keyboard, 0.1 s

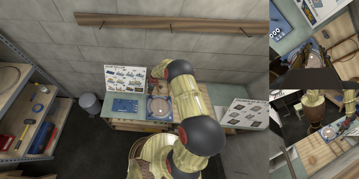R 164 948 525, 2 100 -1, 59 0 80, 36. Base. Camera 1811, 0 87 50, 100 0 0

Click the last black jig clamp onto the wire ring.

> d4 r1 w15 q6 z4
